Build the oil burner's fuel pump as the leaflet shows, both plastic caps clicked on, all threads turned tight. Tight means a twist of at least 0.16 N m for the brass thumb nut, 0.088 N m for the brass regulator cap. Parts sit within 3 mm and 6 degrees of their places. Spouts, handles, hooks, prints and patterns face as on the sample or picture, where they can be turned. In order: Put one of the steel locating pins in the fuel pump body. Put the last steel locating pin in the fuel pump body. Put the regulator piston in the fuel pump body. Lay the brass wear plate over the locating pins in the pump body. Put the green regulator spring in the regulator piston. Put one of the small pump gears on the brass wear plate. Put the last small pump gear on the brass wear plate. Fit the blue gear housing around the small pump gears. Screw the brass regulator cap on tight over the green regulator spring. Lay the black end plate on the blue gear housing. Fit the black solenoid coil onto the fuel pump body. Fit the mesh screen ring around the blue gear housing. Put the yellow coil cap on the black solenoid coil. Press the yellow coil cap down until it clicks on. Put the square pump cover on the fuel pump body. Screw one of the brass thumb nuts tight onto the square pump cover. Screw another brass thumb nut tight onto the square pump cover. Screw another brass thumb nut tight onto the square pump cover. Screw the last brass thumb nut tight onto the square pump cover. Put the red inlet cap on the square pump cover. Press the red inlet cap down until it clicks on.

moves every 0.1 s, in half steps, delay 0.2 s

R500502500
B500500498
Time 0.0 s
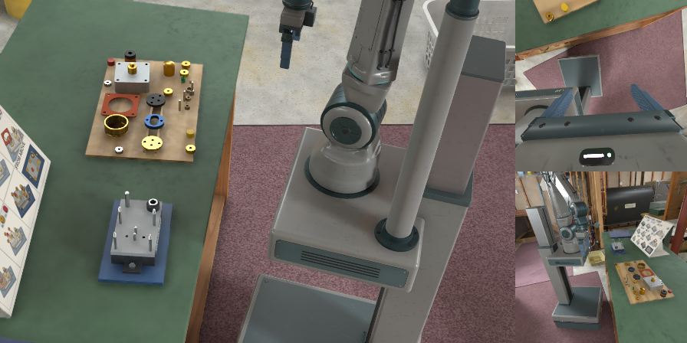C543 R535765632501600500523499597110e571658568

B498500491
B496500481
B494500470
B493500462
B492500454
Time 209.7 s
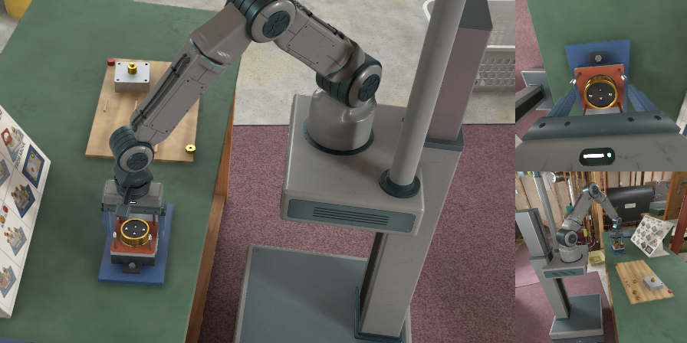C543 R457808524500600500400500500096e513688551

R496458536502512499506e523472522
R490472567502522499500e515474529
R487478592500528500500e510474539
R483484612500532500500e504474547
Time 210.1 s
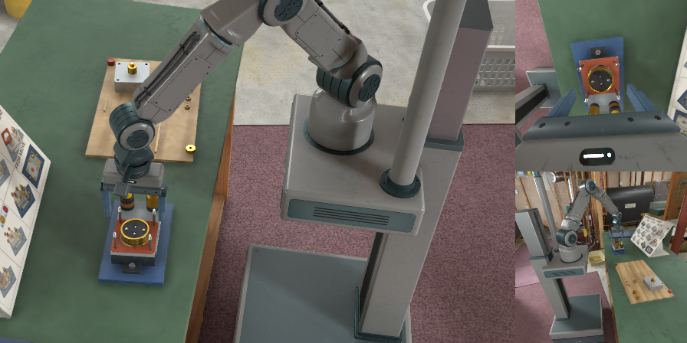C543 R457797527499600501400499504102e518681556

R483488617500534500500e502478546
R485492616500534500500e499482545
R485494616500534500500e497486544
R483494617500534500500e493488541
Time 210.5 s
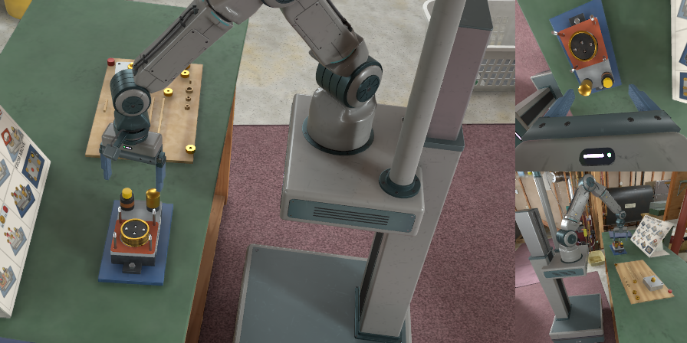C543 R454793545500600501403500522102e518677564

R483496619500534500500
R483498617500534500500
R485500616500534500500
R483500617502534499500
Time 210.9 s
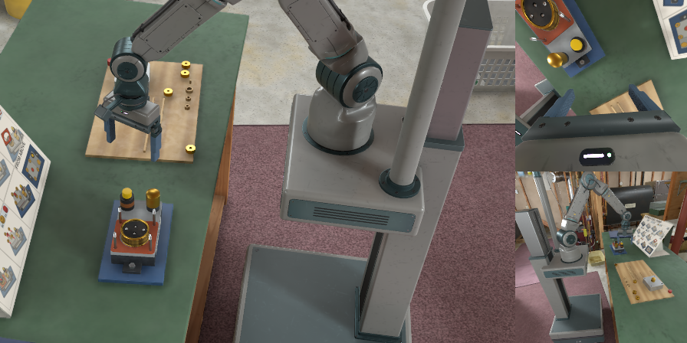C543 R451791572500600500412500548102e517674572

R483500617502534499500
R483500619500534500500e478508533
R485502618500534500500
R483502617501534502500
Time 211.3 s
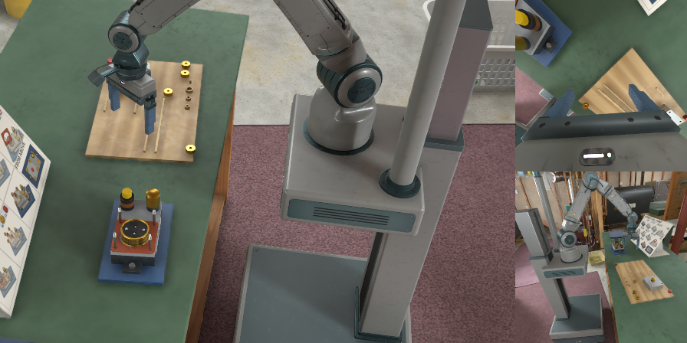C543 R447791596500600501426500567102e512675581

R483504617501534502500
R483504617500534500500
R483504619500534500500
R483506617502534499500
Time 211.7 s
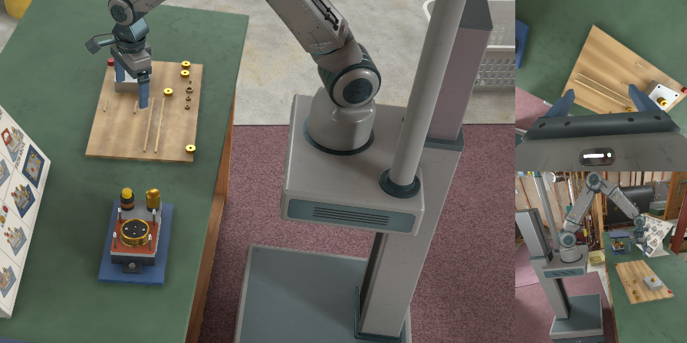C543 R444791620500600501445499583102e506678589

R485506618503534501500e464532543
R484508614501532502500e463536545
R485510612500532500500
R487512598500528500500
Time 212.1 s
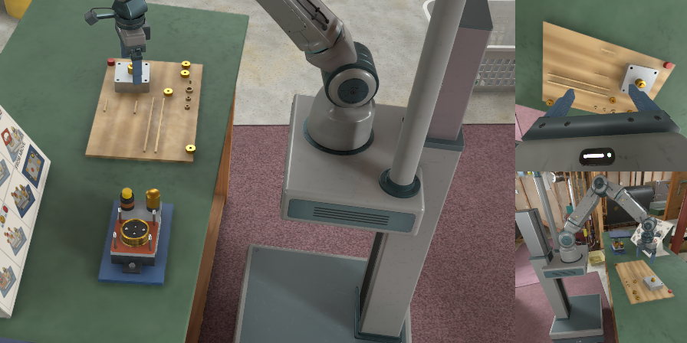C543 R441791644500600501466499594102e499684598

R488512579501524502500
R492512554501516502500
R496512536502510499500
R498510518500506500500
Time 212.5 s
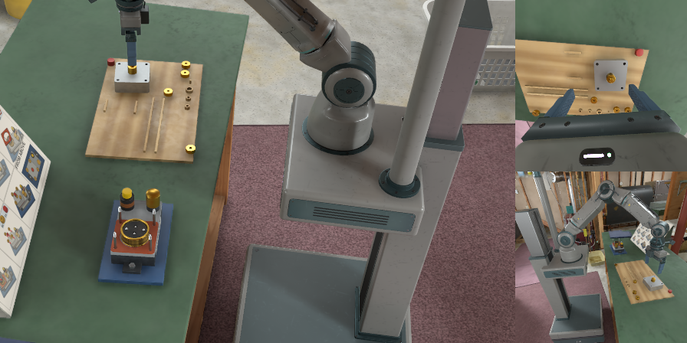C543 R438793664500600501486499599102e492692608

R498506507
hold
hold
hold
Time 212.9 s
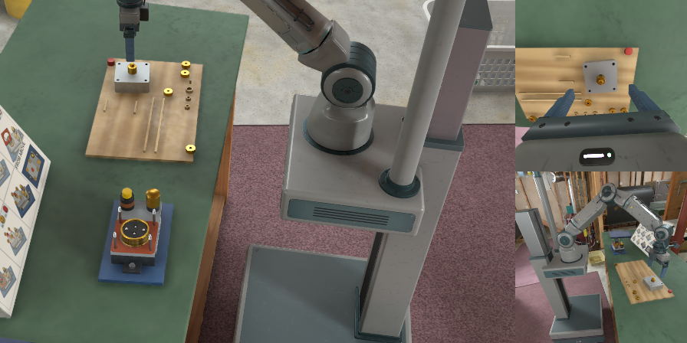C543 R438795669500600501491499600102e491695612

hold
R502512499
R502524499
R502546499
R500560500499500498500
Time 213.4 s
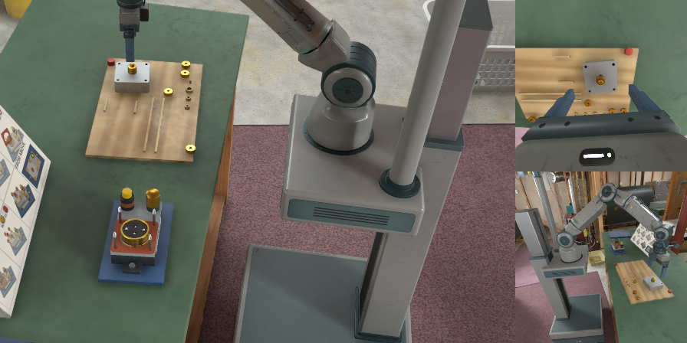C543 R438795669500600501491499600102e491695612

R500570500
R500572500e479534507
R502566499e481532505
R500556500
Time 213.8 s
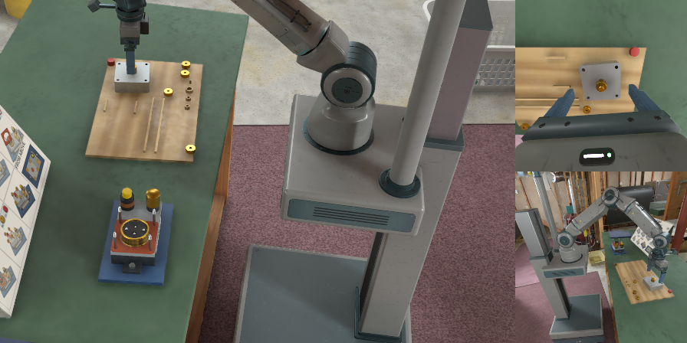C543 R438806668501600500491500600102e487700614

R498540501
R500528500
R500516500
R500508500
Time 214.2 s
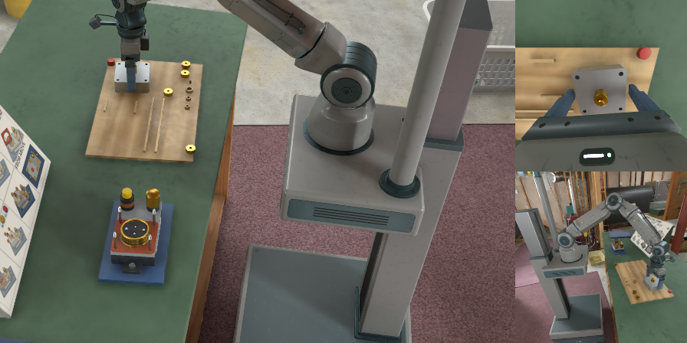C543 R438817668501600500491500600102e484706615

R500504500
hold
hold
hold
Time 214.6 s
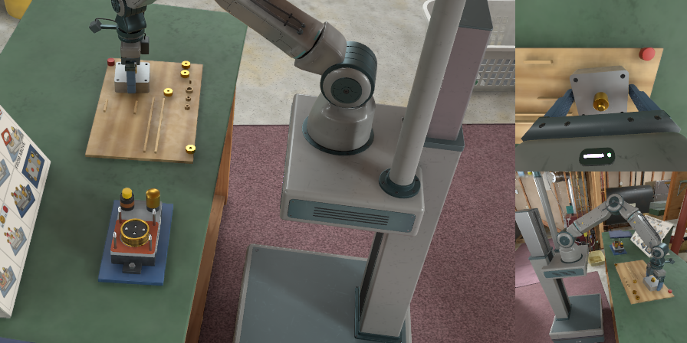C543 R438819668501600500491500600102e483707615

R501502502500500500460
R501502502500500500460
R500502500500500500460
R500502500500500500490
R500496500500500500490
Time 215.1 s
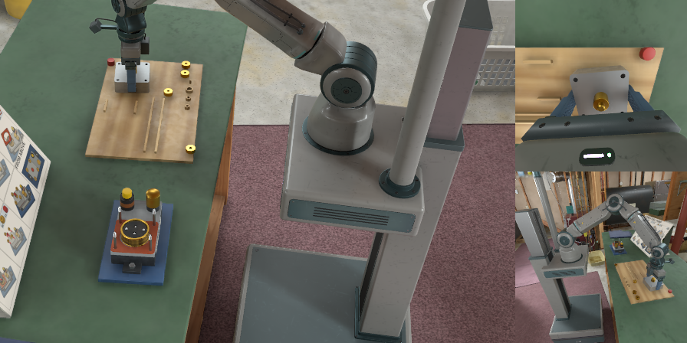C543 R438819668501600501491500600088e483707616

R500484500500500500490
R502470489
R505462466501502502500
R509460437
R510462411500502500500
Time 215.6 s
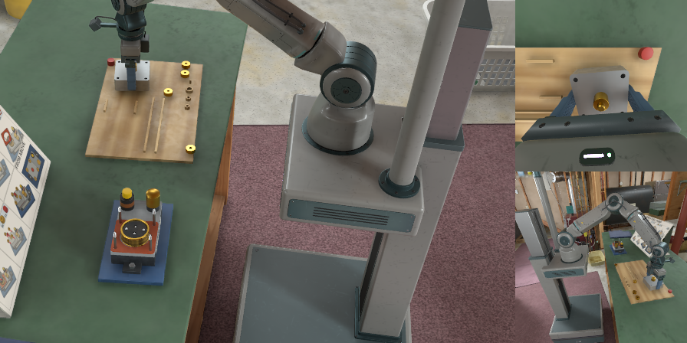C543 R438817668501600500491500600088e484705615

R514464393e528450424
R516468386e531452421
R516470386500502500500e536454423
R516470386
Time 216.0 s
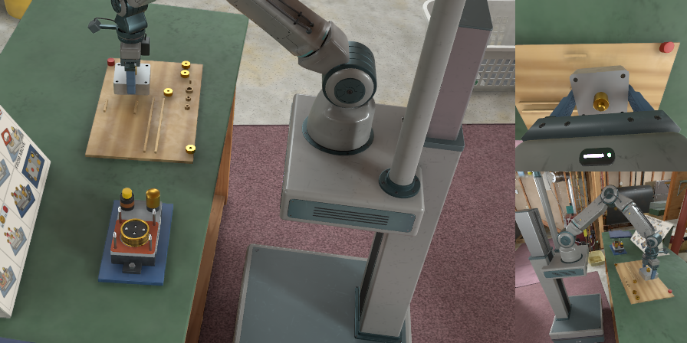C543 R440809652500600501492499600088e489696603

R516472386
R516474386499502498500
R516476386
R516476386500502500500e547474436
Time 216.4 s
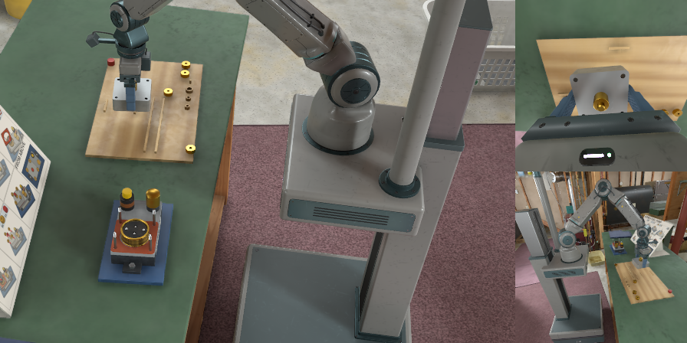C543 R443804628500600501493499600088e496687588

R518476385500502500500e548476438
R518476385e547478442
R516478386500502500500e547482447
R516480386e547486449
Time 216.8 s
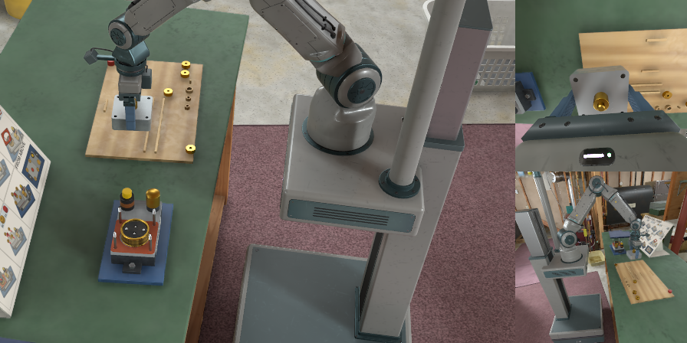C543 R446799605500600501495499600088e505682575

R515480384498502501500e546488451
R515480384
R515482384500502500500
R516484386
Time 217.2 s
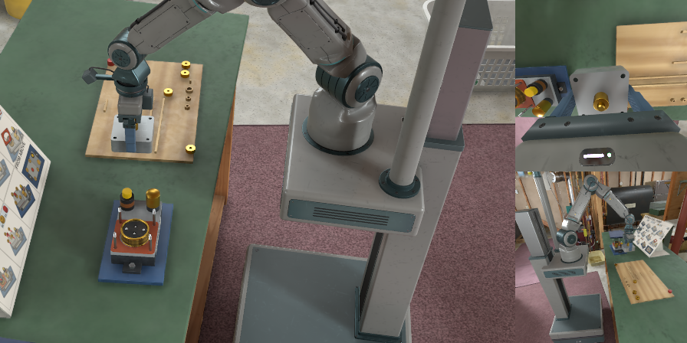C543 R450795581500600501496499600088e514679564

R518486385500502500500
R515488384
R517490383e530512455
R515494384499502498500e527516452
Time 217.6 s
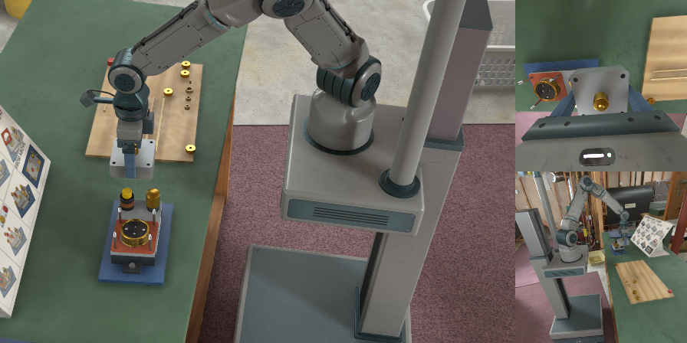C543 R453792558500600501498499600088e522679555

R515500395e522518456
R512506410
R510512435
R506516457498502501500
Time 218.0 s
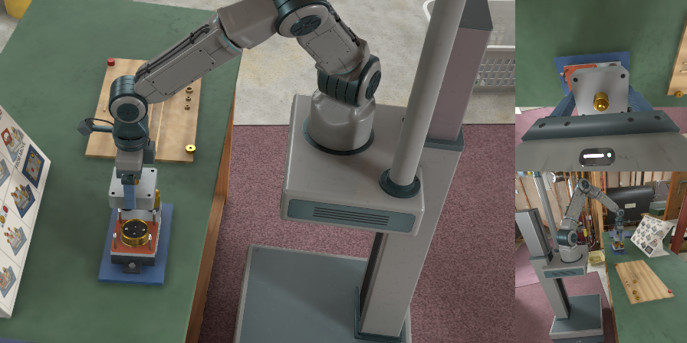C543 R455790537501600501499499600088e527682546

R503516478
R502510493
R502504499
R501500502
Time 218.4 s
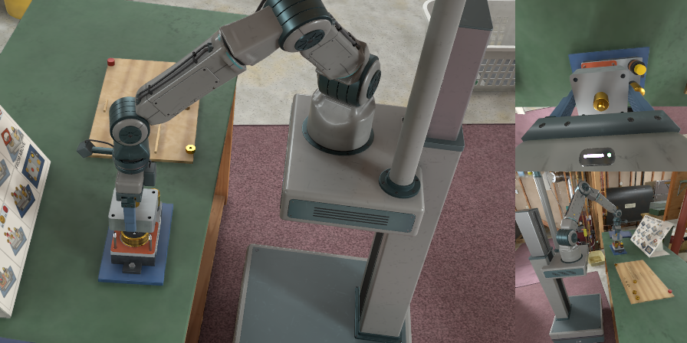C543 R457794524500600501500499600088e527686541

hold
hold
R501506502
R501512502
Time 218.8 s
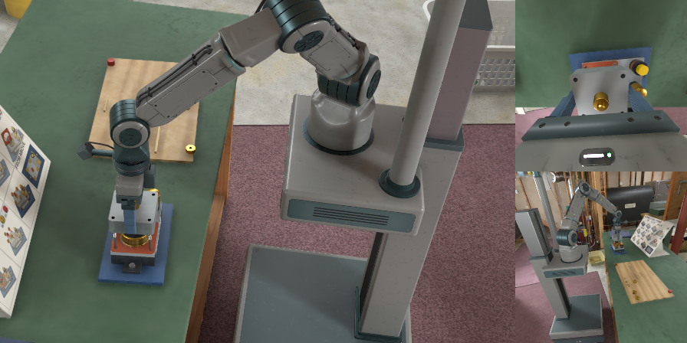C543 R457794524500600501500499600088e527686541

R501514502
R500512500
R500518500
R500530500
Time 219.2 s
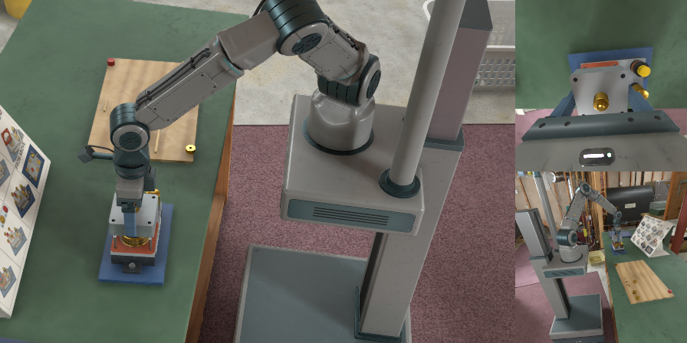C543 R457797524500600501500499600088e526687540

R501540502
R501542502
R501534502
R500524500
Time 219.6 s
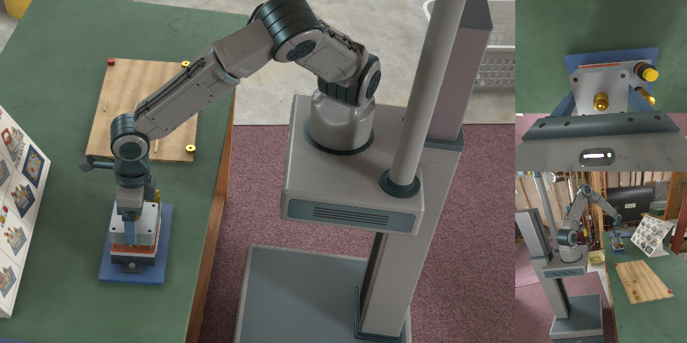C543 R457804524500600501500499600088e524689539

R500512500
hold
hold
R501502502500500500510
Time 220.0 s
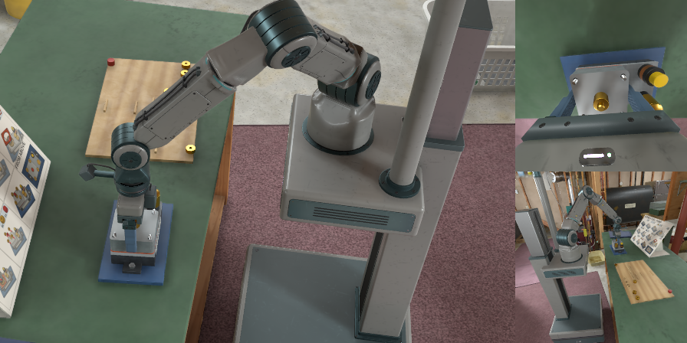C543 R457808524500600501500499600088e522692538

R501502502500500500506
R501500502
R500490500
R500474500
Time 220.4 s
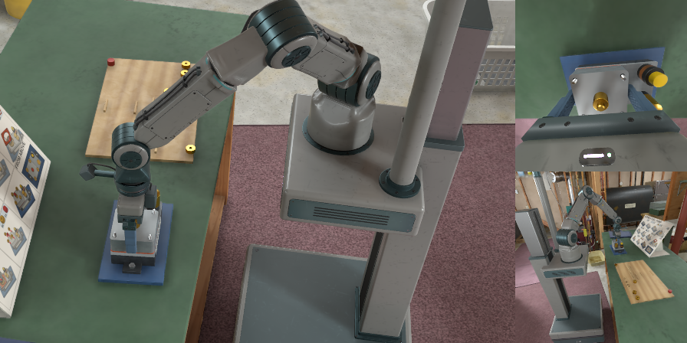C543 R457808524500600501500499600094e522692538

R502452499e525474510
R501436502e531468514
R502440512500496500500
R502454529500492500460
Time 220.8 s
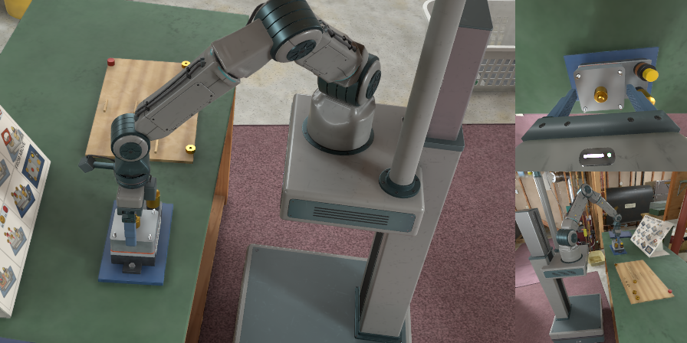C543 R457801524500600500500500600094e524689539

R506472557500484500460
R505484585500478500460
R509496607500474500483
R510500616500472500500
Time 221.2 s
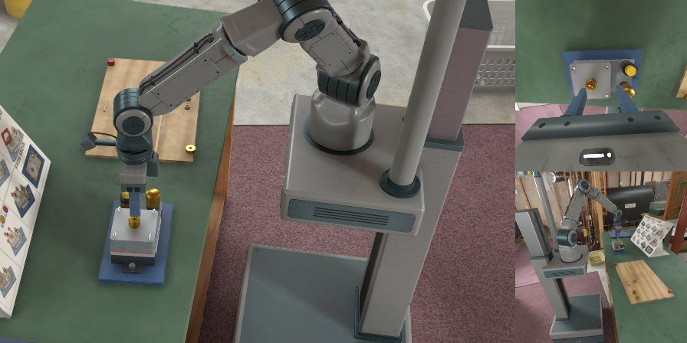C543 R458792532500600500492500600054e528683544

R511504617500470500500e494470560
R509506618500470500500e493476556
R508510616500470500500
R509510618500470500500
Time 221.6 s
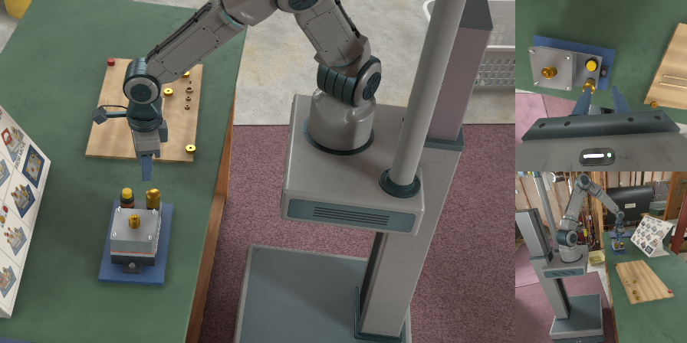C543 R460792555500600500472500596037e526676557

R511510617500470500500
R511512617502472499500
R510512616502472499500
R508514616500470500500
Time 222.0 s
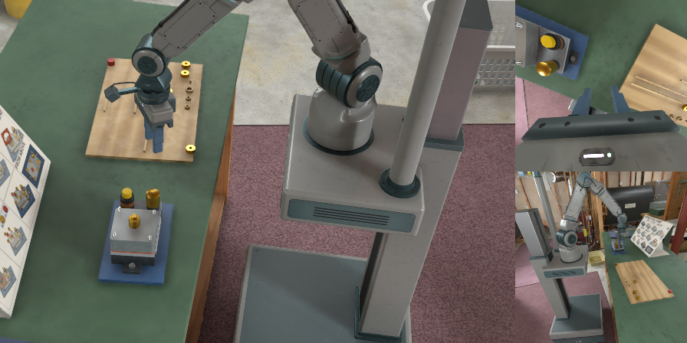C543 R462793576500600499455500589037e523672569

R509514618500470500500e482498556
R509514618501470502500e481500554
R510516616501470502500
R510516616500472500500
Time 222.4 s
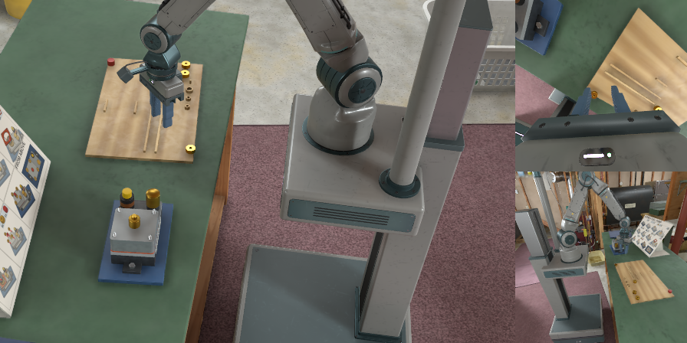C543 R464796603500600500436500577037e518671581

R508518616502472499500
R508518616502470499500
R508518616501470502500
R511518617500470500500
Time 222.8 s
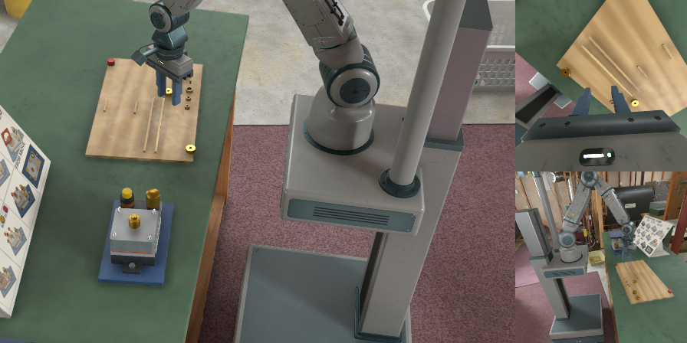C543 R466799626500600500422500562037e513673594

R508518616500470500500e483520566
R509520614502470499500
R508520616501472502500
R510520616501472502500
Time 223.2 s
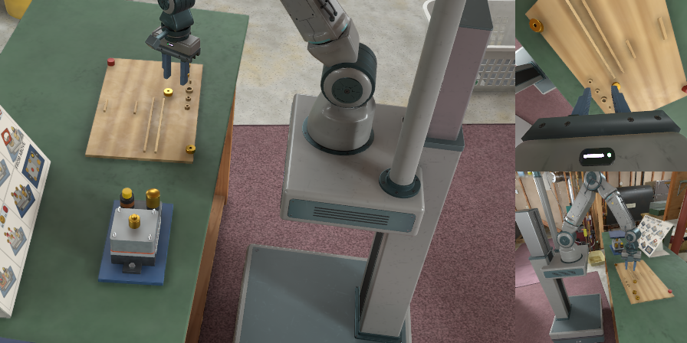C543 R468802650501600500410501544037e509676609

R510522616500472500500
R508524610502472499500
R507524595503474501500e494532560
R506522576501480502500
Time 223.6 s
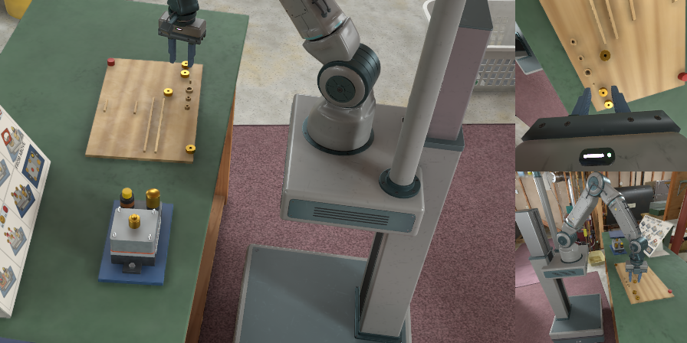C543 R470806673501600500403501525037e507683625

R504518552500486500500
R502514533500492500500
R502510516500494500500
R502508506
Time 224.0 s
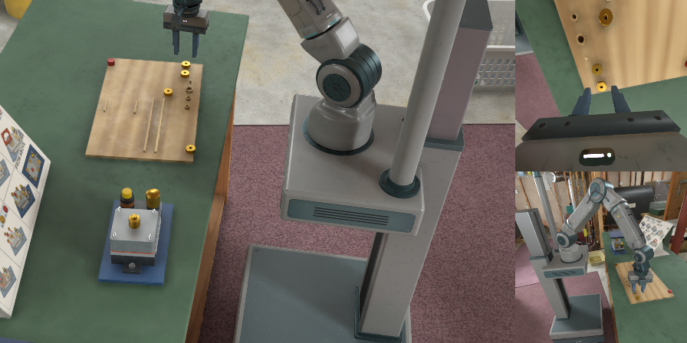C543 R471810688501600500401501512037e506689636

hold
hold
hold
hold
R500510500500508500500
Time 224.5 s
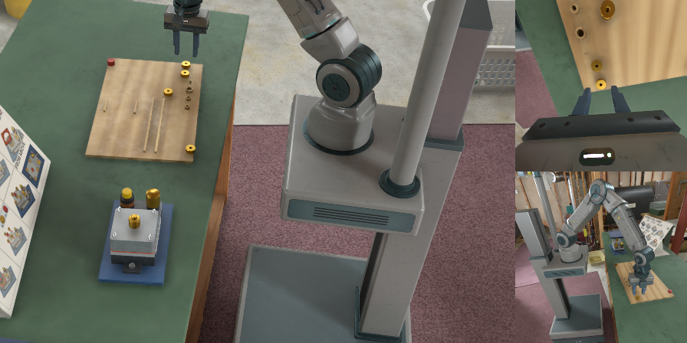C543 R471811689501600500401501510037e505690638

R500520500500514500500
R500534500500512500500
R501544502500508500500
R501540502
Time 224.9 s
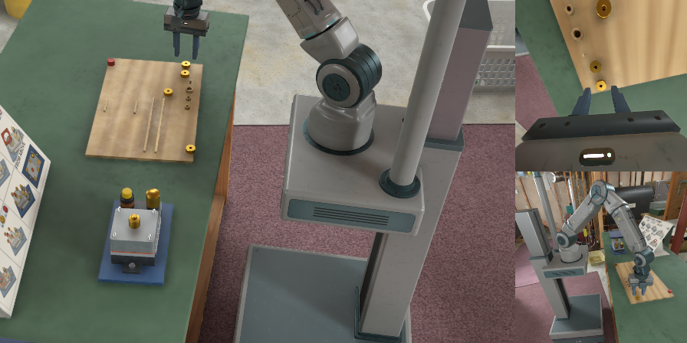C543 R471813689501600500401501516037e505691638

R500528500
R499514498
R500508500
hold
